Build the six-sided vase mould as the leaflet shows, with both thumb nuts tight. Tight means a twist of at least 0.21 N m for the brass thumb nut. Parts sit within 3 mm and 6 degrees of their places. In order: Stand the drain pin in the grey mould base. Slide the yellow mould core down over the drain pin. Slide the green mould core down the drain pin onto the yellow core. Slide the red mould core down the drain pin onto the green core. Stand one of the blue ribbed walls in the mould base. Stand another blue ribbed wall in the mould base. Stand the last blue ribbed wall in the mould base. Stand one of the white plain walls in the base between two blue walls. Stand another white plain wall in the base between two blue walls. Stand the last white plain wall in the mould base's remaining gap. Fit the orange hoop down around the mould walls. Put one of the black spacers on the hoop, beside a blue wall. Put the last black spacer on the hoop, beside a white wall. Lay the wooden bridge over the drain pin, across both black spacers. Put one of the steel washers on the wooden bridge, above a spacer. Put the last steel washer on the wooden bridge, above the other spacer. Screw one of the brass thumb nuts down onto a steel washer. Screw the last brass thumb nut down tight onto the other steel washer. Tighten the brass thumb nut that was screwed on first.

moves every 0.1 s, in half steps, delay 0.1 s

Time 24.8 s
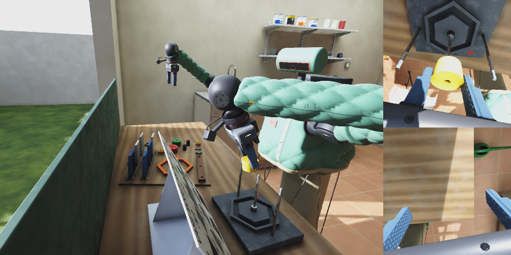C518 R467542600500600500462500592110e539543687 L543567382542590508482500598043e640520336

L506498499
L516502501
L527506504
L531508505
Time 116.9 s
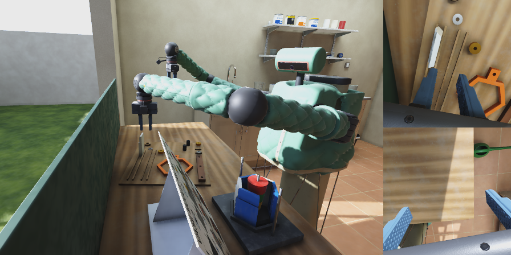C518 R466542600500600500462500592110e538543687 L443581486501600500600499505030e540531406

L485498510
hold
hold
hold
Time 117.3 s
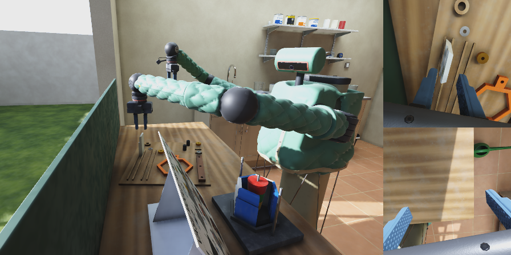C518 R467542600500600500462500592110e538543687 L440582489500600500600500503030e539531408

L500514500
L500532500
L502540498
L504538497
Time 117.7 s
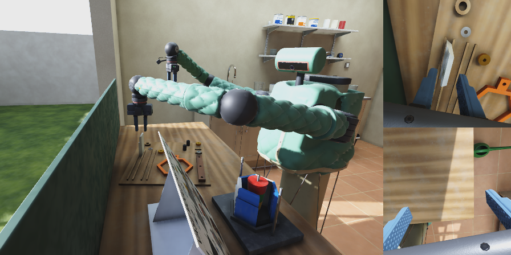C518 R467542600500600500462500592110e538543687 L439587489500600500600500502030e538534408

L504528497
L504516499
L504506499
hold
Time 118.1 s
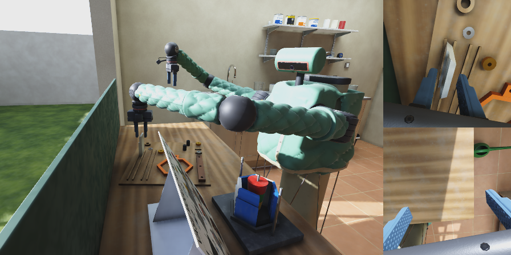C518 R467542600500600500462500592110e538543687 L440593489500600500600500503030e538537407

L502498500500500500470
hold
hold
L504496497
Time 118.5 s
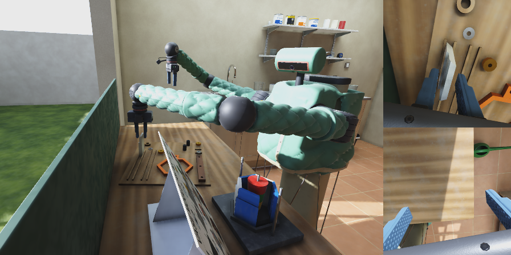C518 R467542600500600500462500592110e538543687 L439593489500600500600500503009e538537407

hold
hold
L504492499
L502480500e493494519
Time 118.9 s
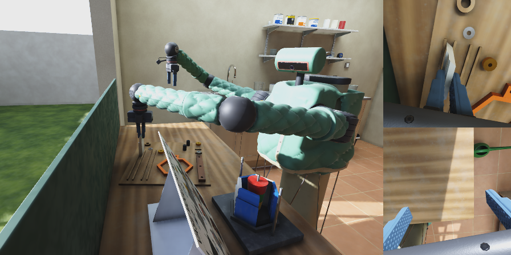C518 R467542600500600500462500592110e538543687 L440593489500600500600500503009e538537407

L502464500
L504456499
L504456499
L502472500
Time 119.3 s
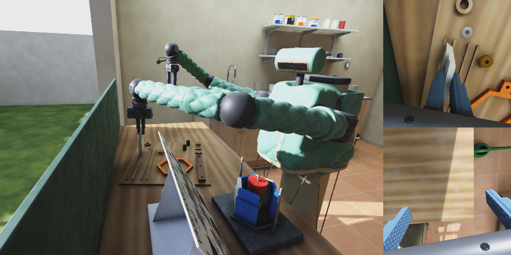C518 R467542600500600500462500592110e538543687 L440586489500600500600500503009e538533408

hold
hold
L520492483500494500500
L537486466500486500500e516494471
